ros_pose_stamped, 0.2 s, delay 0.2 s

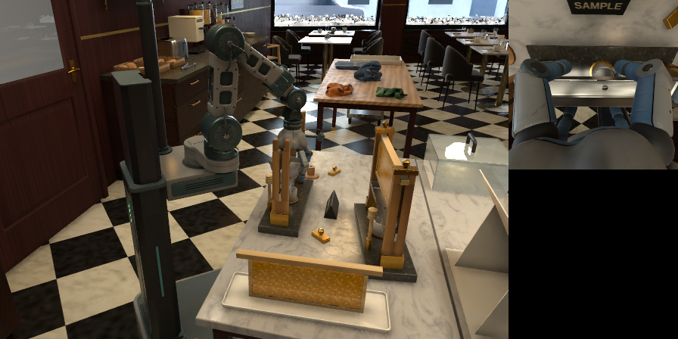R 315 -189 132, 0 0 -100, -99 -10 0, 102, tips 0 -61 157, 60 0 157, 0 61 157, -61 0 157. Base. Camera -338 -1296 712, 38 83 -41, 91 -42 -1
pose: {position: {x: 0.3147, y: -0.1892, z: 0.1324}, orientation: {x: 0.742, y: -0.671, z: 0.001, w: 0.001}}
gripper: {position: 0.1024}
thumb: {thumb_x: 0.0000, thumb_y: -0.0606, thumb_z: 0.1571}
index: {index_x: 0.0602, index_y: 0.0000, index_z: 0.1574}
middle: {middle_x: 0.0000, middle_y: 0.0608, middle_z: 0.1573}
ring: {ring_x: -0.0607, ring_y: 0.0000, ring_z: 0.1575}
base: {forward: 0.0000, left: 0.0000, turn_left: 0.000}

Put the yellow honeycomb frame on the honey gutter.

pose: {position: {x: 0.3231, y: -0.2209, z: 0.2117}, orientation: {x: 0.777, y: -0.629, z: 0.028, w: -0.011}}
gripper: {position: 0.0636}
thumb: {thumb_x: 0.0000, thumb_y: -0.0394, thumb_z: 0.1572}
index: {index_x: 0.0403, index_y: 0.0000, index_z: 0.1575}
middle: {middle_x: 0.0000, middle_y: 0.0405, middle_z: 0.1574}
ring: {ring_x: -0.0408, ring_y: 0.0000, ring_z: 0.1576}
base: {forward: -0.0003, left: 0.0000, turn_left: 0.001}
